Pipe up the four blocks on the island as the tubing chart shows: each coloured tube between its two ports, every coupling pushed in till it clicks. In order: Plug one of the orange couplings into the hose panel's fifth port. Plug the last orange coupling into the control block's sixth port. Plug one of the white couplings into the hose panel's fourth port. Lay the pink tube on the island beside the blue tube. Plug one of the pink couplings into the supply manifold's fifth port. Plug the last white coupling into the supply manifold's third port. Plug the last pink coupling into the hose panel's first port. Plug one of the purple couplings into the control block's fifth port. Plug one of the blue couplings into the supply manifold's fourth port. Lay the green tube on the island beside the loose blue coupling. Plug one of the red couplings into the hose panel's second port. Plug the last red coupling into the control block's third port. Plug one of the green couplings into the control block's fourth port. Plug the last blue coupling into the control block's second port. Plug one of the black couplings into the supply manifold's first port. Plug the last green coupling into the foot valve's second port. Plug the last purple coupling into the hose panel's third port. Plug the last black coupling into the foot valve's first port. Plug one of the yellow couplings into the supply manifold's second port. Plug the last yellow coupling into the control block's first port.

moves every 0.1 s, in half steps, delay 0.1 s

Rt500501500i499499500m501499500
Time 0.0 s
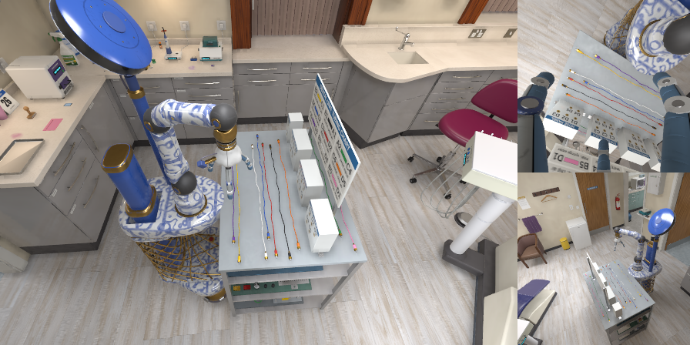C549 R475665387500600500493500600142t500418647i571541647m429541647e411635425

Rt500504500i494496501m506496501
Rt500522506i478487506m522487506
Rt500535507i476487505m524487505
Rt500535505i476487503m524487503
Rt500539498i483491500m517491500
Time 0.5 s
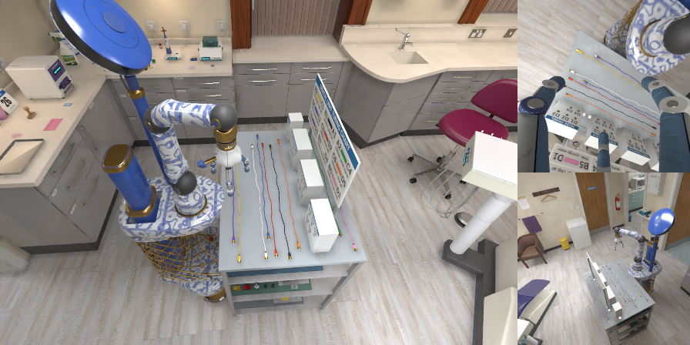C549 R475665387500600500493500600098t500445653i550529652m450529652e411635425

Rt500541489i487493498m513493498
Rt500540483i490494497m510494497
Rt500536477i492495497m508495497
Rt500530471i493495496m507495496
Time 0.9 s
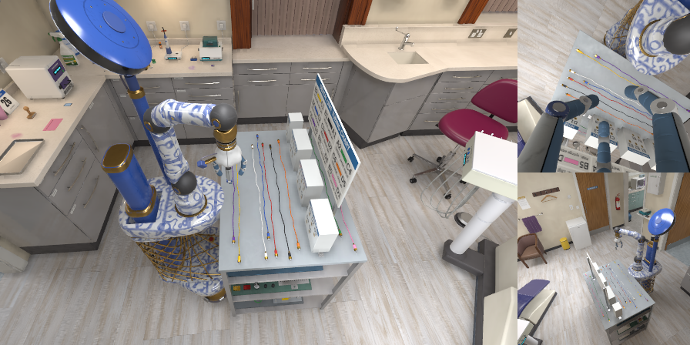C549 R475665387500600500493500600045t500490644i535521650m465521650e411635425

Rt500524475
Rt500518479
Rt500509484i499500500m501500500
hold
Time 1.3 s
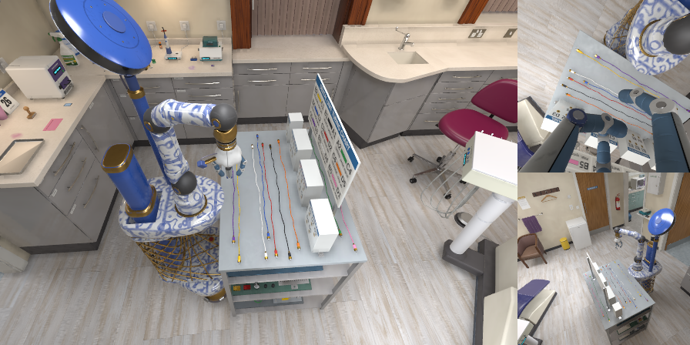C549 R475665387500600500493500600043t500525613i528516646m472516646e411635425

R500504500t500500494
R500516500t500499496e500516500
R500530500e502532499
R500542500e500542500
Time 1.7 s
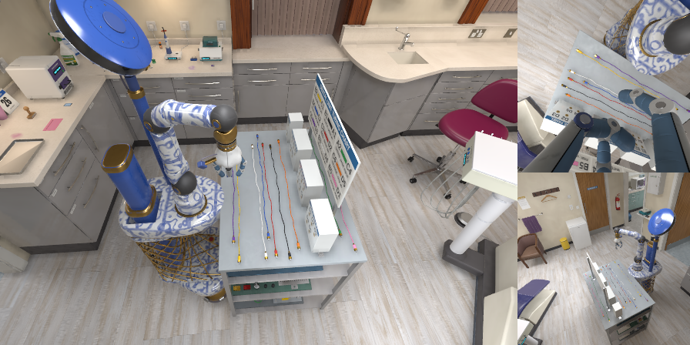C549 R475667387500600500493500600045t500528601i528516647m472516647e411636425

R500552500e496542502
R500548500e496542502
R500544500e498542501
R500540500t500501501e500542500
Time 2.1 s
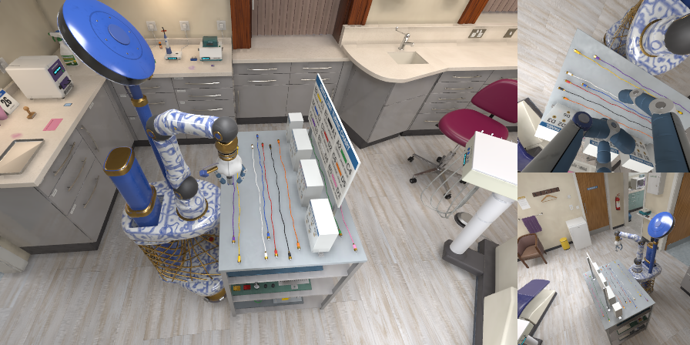C549 R475677387500600500493500600045t500527600i528516647m472516647e410645425

R500542500e500542500
R500538500t500501502e500542500
R500540500e500542500
R500540500e500542500
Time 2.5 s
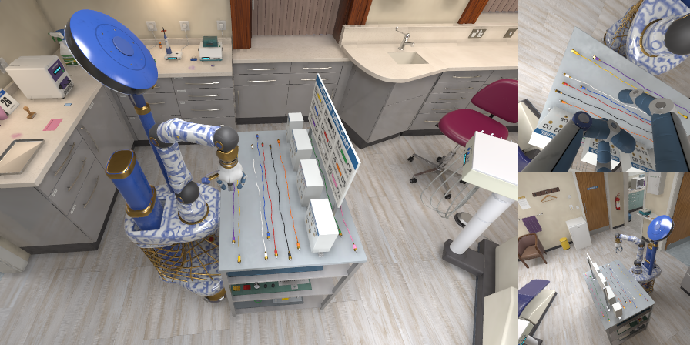C549 R475686387500600500493500600046t500528601i528516647m472516647e410654425

R500536500e502540499
R500526500e505540497
R500512500
hold
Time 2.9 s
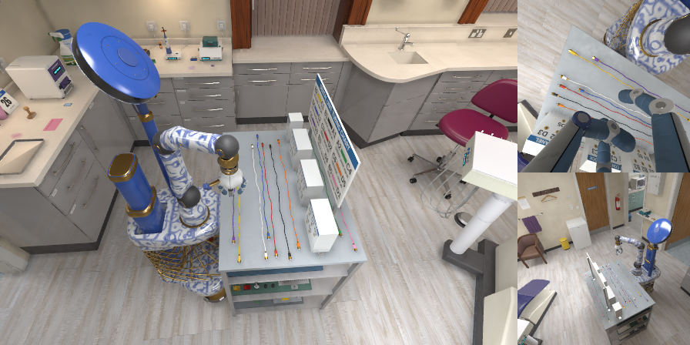C549 R475694387500600500493500600046t500529602i528516647m472516647e411664425

hold
hold
hold
hold
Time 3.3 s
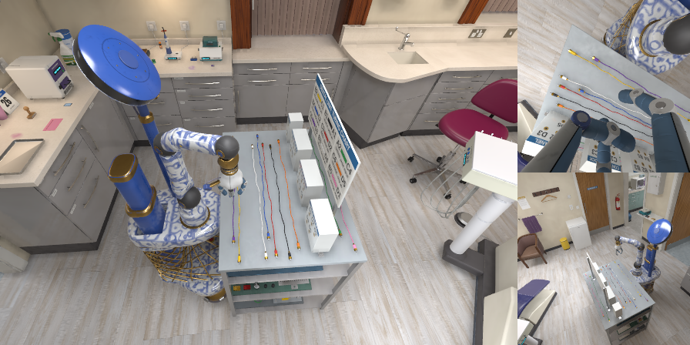C549 R475694387500600500493500600046t500529602i528516647m472516647e411663425

B494502500
B485507500
B474512500
B465515500
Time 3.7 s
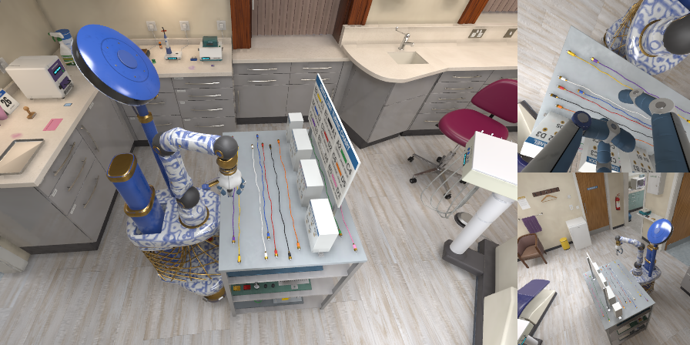C549 R472694388500600500493500600046t500529602i528516647m472516647e408663426

B459518501
B455520501
B454520500
B456519500
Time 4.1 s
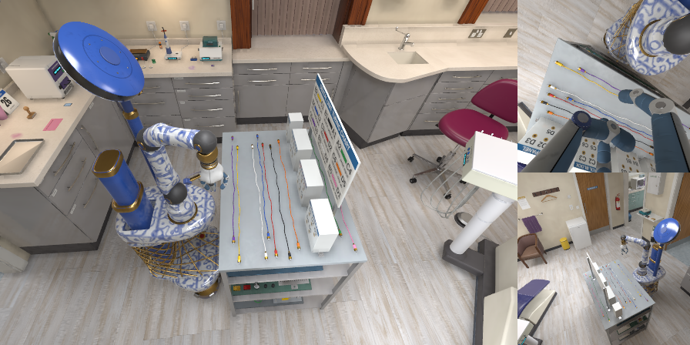C549 R452694396500600500493500600046t500528602i528516647m472516647e385663434

B460517500
B466515500
B477510500
B488506500
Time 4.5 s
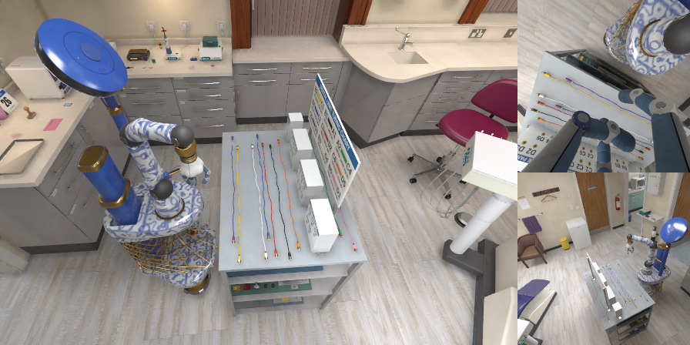C549 R435694401500600500493500600046t500529602i528516647m472516647e371663439

hold
hold
hold
hold
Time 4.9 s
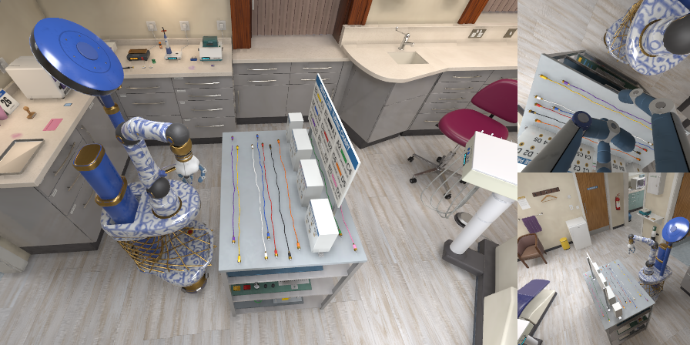C549 R434694402500600500493500600046t500528602i528516647m472516647e370663440

hold
hold
hold
hold
hold
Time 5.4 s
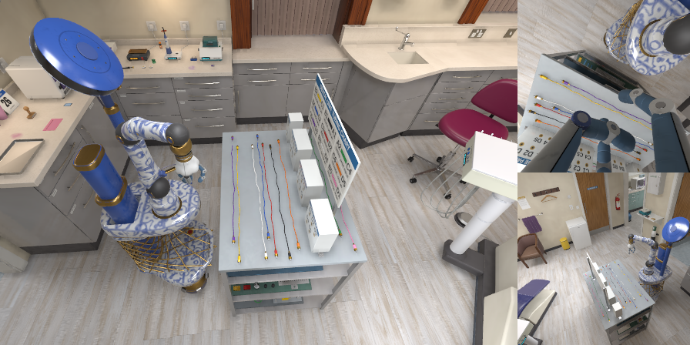C549 R434694402500600500493500600046t500528602i528516647m472516647e370663440

R504502498499504498500
R515508495497512495500
R528516489496524491500
R541524484496538487500
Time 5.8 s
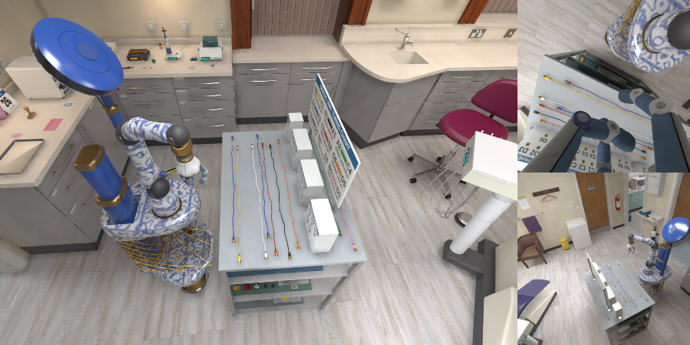C549 R437696401503600498502502600046t500529602i528516647m472516647e370663440

R553530481495550480500
R565534477497558475500
R573536475498568470500
R577538475502574463500e497500495
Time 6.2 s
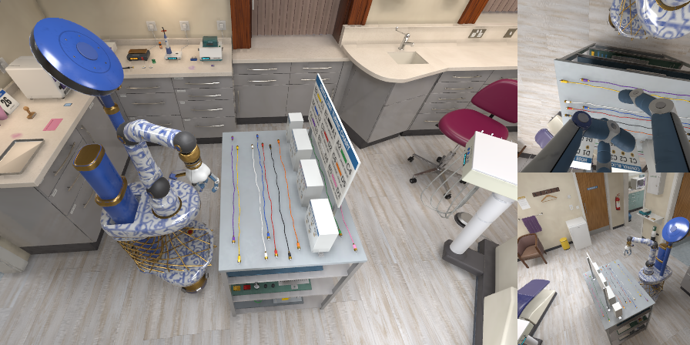C549 R449702397515599493536501593046t500528602i528516647m473516647e371663439

R582538475507580459500
R581534478512580456500
R579532479517582454500
R572528483521576452500
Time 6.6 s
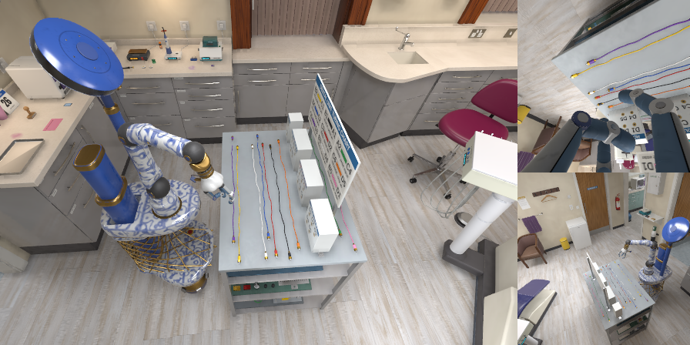C549 R468710391538591483582475551046t500529602i527516647m473516647e373663438

R569524486524572450500
R561520488528566453500e496500496
R551516490529558455500
R541512493525548461500
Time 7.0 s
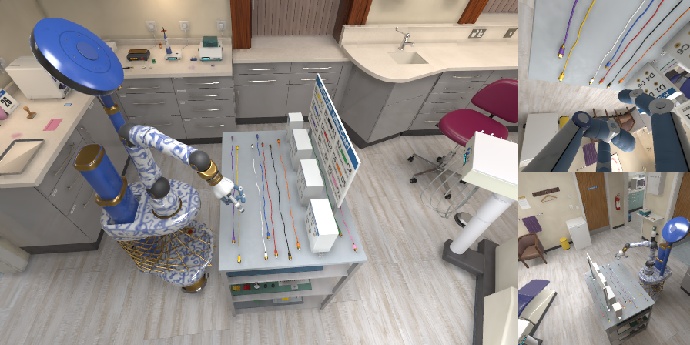C549 R482715388557579477581442501046t500529602i527516647m473516647e373663438

R531508496522538467500
R523506497519528475500
R514502497514518482500
hold
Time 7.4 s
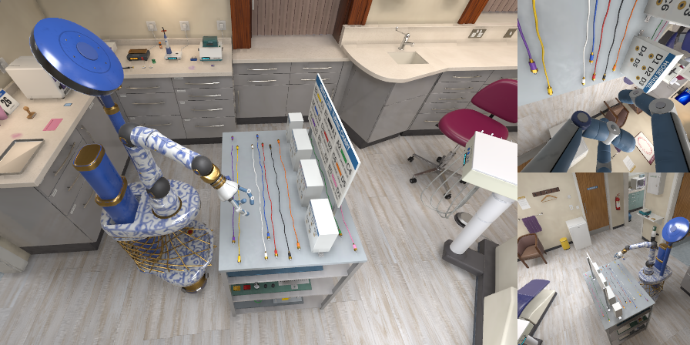C549 R487716388565572474568431476046t500529602i527516647m473516647e374663438

R501500502501502497500
hold
hold
hold
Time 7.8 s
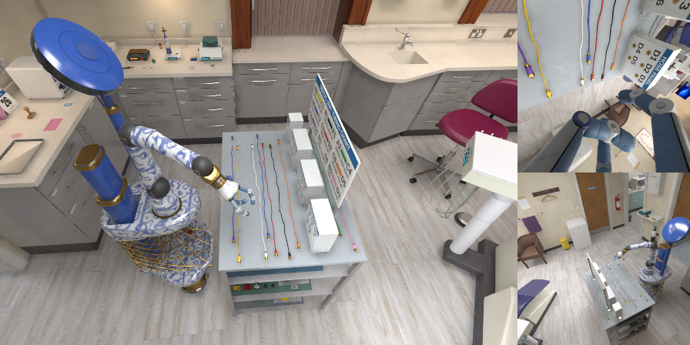C549 R488716388566571474566429474046t500529602i527516647m473516647e374663438

Ri488493500m512493500
hold
hold
Ri495497499m505497499
hold
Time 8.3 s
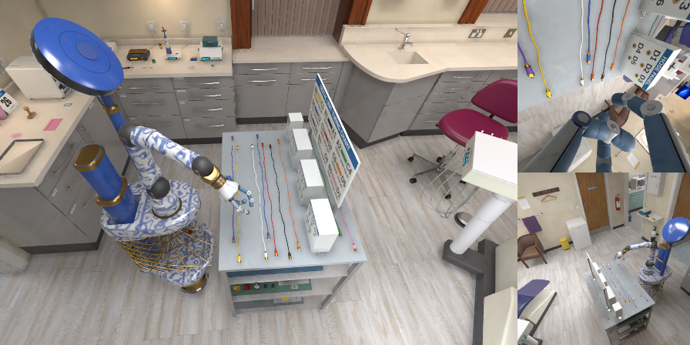C549 R488716388566571474566429474030t500528602i517510647m483510647e374663438

Ri499499500m501499500
hold
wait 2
R500478500
R501458502
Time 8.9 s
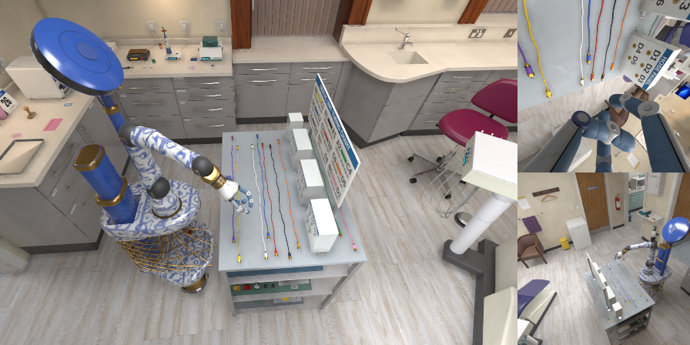C549 R488715388566571474566429474026t500528602i515509647m485509647e374663438

R499452503
R501460502
R500476500
hold
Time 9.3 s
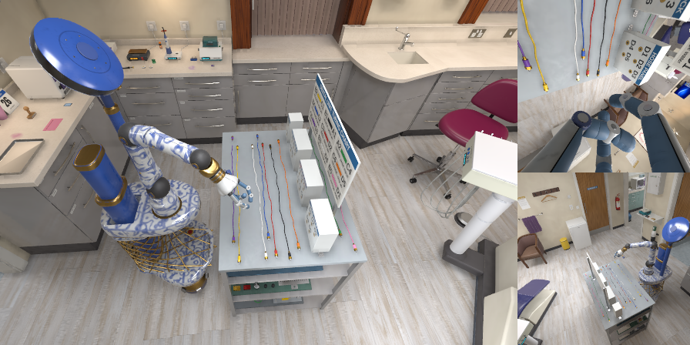C549 R488706388566571474566429474026t500529602i515509647m485509647e373663438

R500498500
hold
R503500501
R514504506500494500500
R545514518501482502500
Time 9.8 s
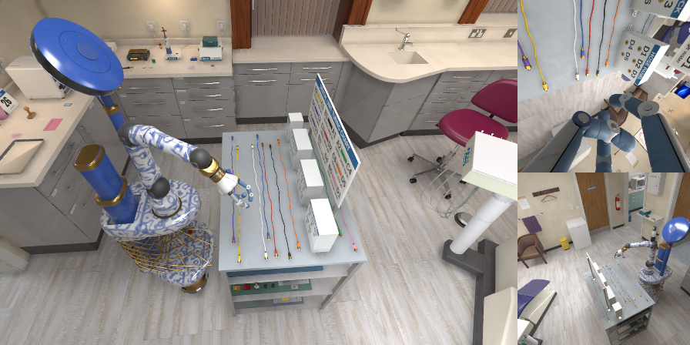C549 R488706389566571474566429474026t500528602i515509647m485509647e374663438

R580526536502466504500
R609536553502452504500
R614538560500448500500
R600534553500454496500
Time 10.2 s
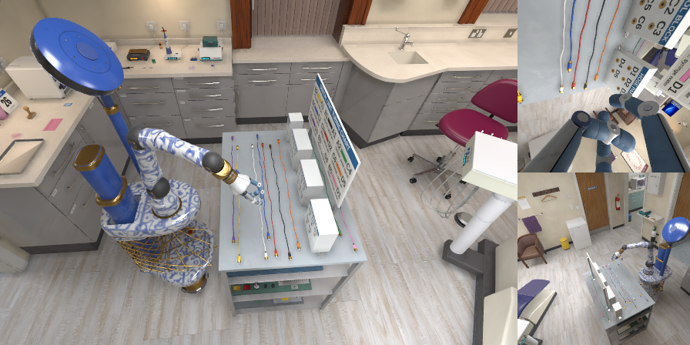C549 R506712398568573493573432492026t500529602i515509647m485509647e391665431

R565524537501470493500
R531510518499486494500
hold
hold
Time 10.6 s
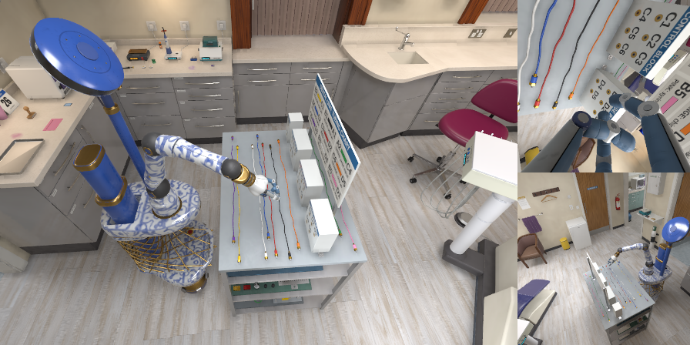C549 R518716405570571505571430506026t500529602i515509647m485509647e398667428

hold
R509514487502504499500
R519528475500512500500
R524536468500524500500
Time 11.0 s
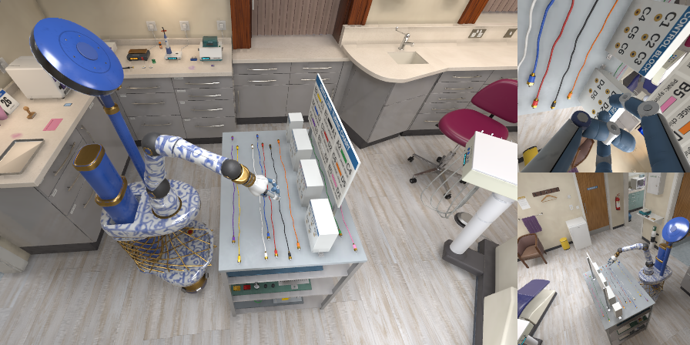C549 R519717404571571505570429505026t500529602i515509647m485509647e398667428

R523536469500532500500
R523536469500534500500
R524538468500536500500
R527538469500538500500
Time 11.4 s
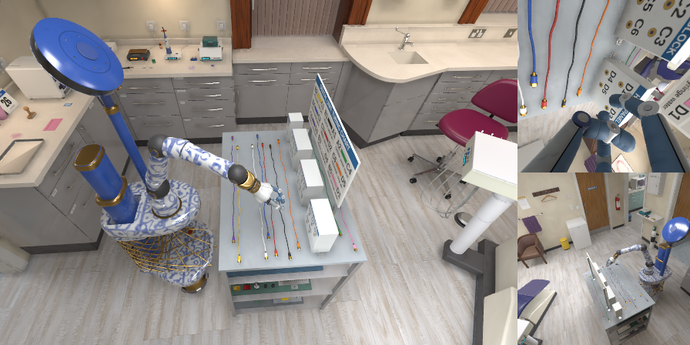C549 R524725397570571491570430490026t500529602i515509647m485509647e404669428

R527538469499538498500
R527536469497536499500
R527536469497536499500
R529536468499538498500
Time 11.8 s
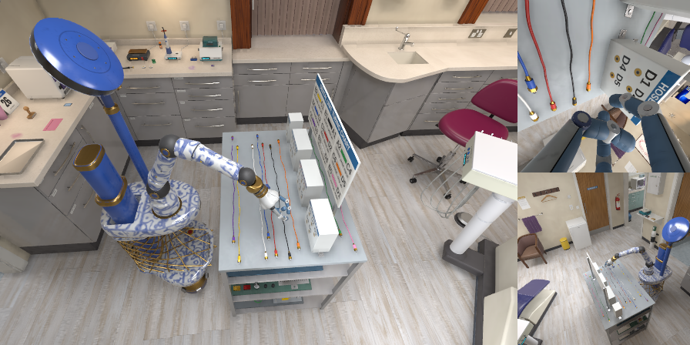C549 R530733389565571473565430472026t500528602i515509647m485509647e414672432

R529536468499538498500
R529536468497536499500
R529538468497536499500
R529536468497536499500
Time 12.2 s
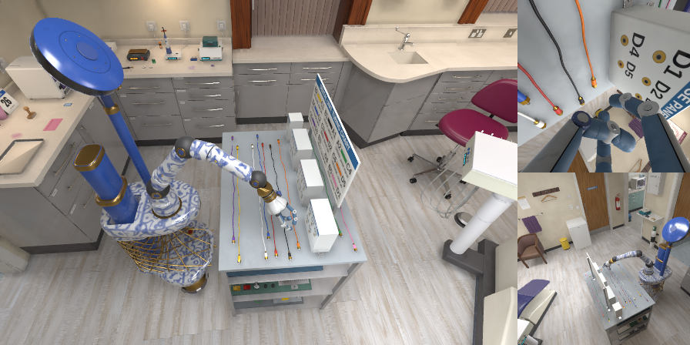C549 R535741382556571457556430456026t500529602i515509647m485509647e427680438

R528536466500538500500
R527538469500536500500
R523540471497532499500
R517542480497522499500
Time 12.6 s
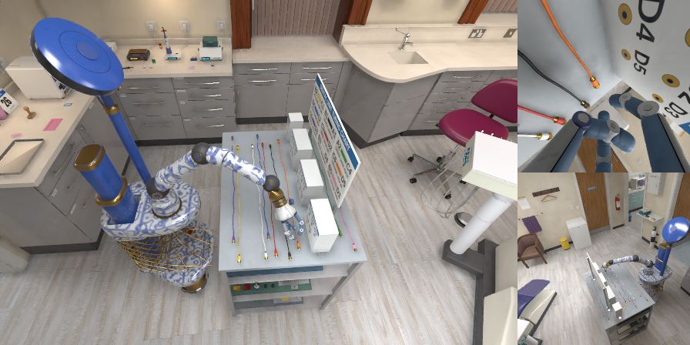C549 R541749375542571444542430442026t500528602i515509647m485509647e441694440

R511542490499510498500
R503526496499504498500
hold
R500500500
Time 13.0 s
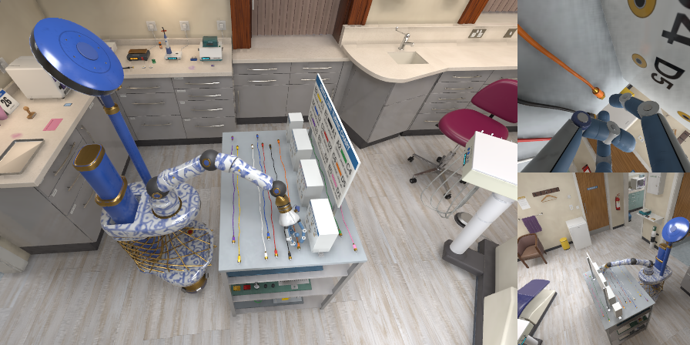C549 R543757372536571439535429439026t500529602i515509647m485509647e447702440

hold
Ri501501500m499501500
hold
hold
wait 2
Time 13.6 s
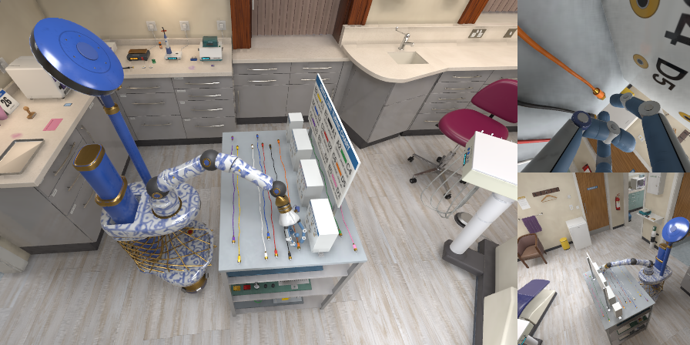C549 R543757372536570439535429439028t500529602i516509647m484509647e447702441

hold
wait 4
R504516503500502500500
R507530505500504500500
R506536504
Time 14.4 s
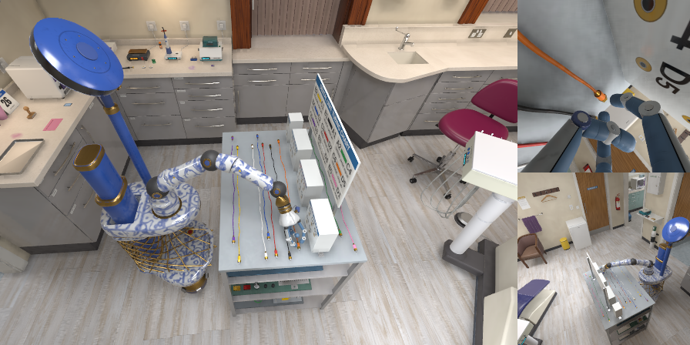C549 R544759372535570439535429439028t500529602i516510647m484510647e447703441

R500528500
R499516498
R500506500
Ri501499500m499499500
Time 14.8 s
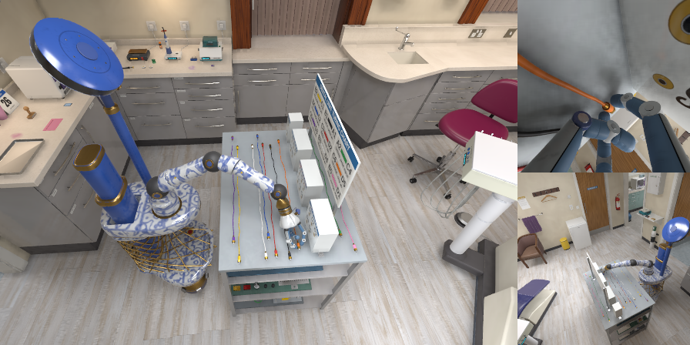C549 R544764372535570438534429438028t500529602i516510647m484510647e449706442

Ri502498500
Ri493493500m507493500
Ri484488492m516489492
hold
Ri490490493m510491493
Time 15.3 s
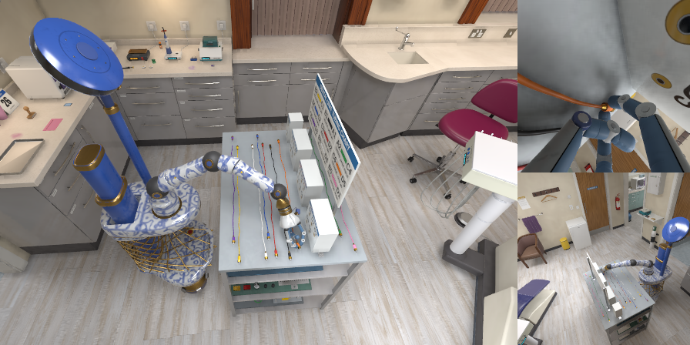C549 R544763372535570438534429439022t500528602i511507646m488508647e449705442

Ri492493495
Ri493493496m509494495
hold
hold
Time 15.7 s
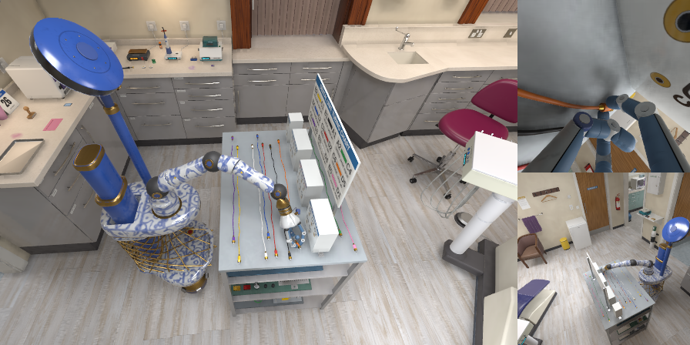C549 R544763372535570438534428439020t500528602i511506645m488506646e449705442

Rt500500499i494493496m508494495
hold
Ri495493497m508494496
Rt500500501m507494496
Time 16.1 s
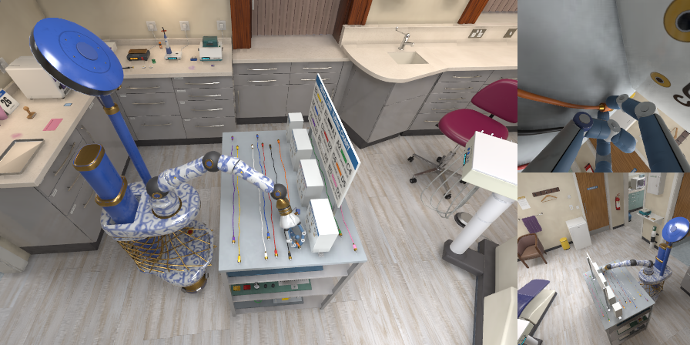C549 R544763372535570438534428439021t500529601i511506646m488506646e449705442

Ri496493497
hold
R500506500
R500502500i497492497m506494496
Rm506494497
Rt500500499m506496497
Ri496495498
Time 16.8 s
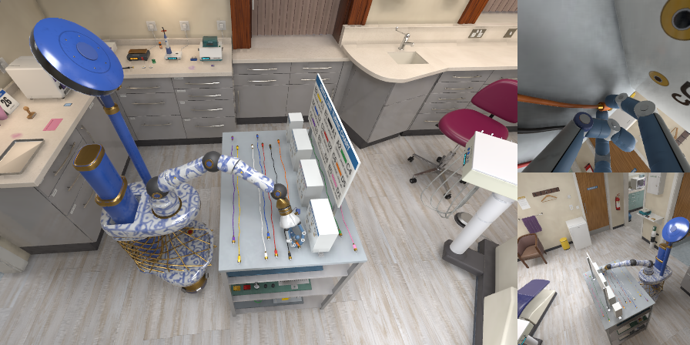C549 R544763372535570438534429439020t500528602i512504645m488504646e449705441

hold
Ri486495495m513495495
Ri484495493m517495492
Rt500500501m517495492
hold
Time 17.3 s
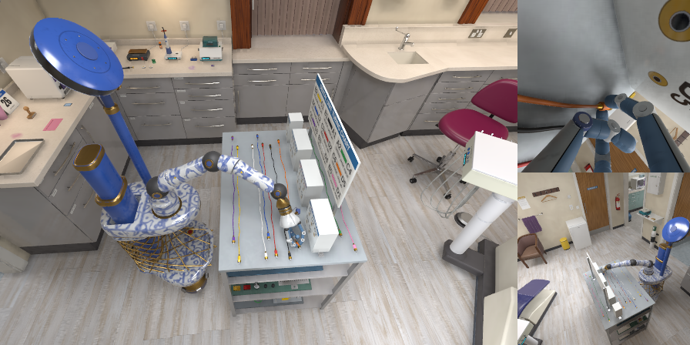C549 R544763372535570438534429439019t500529601i511504646m488504646e449705441

hold
hold
hold
Rt500500499
hold
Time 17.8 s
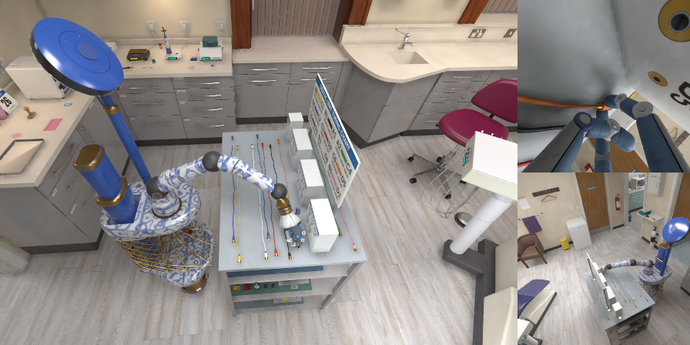C549 R544763372535570438534429439019t500529602i511504646m489504646e449705441

hold
R497494499501492502500
R496484497501484502500t500500501
R496474496500476500500i485497493
R494472496500468500500i485500493
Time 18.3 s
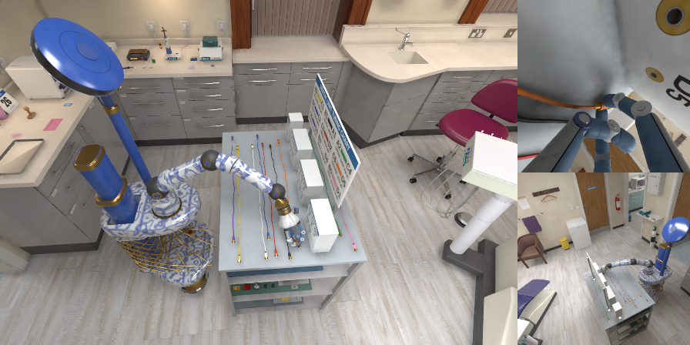C549 R544761372540570441539429441018t500529602i511500645m489503646e447702441

R490474498503464501500
R487476500503464501500
R483478502500466500500
R480480505500466500500
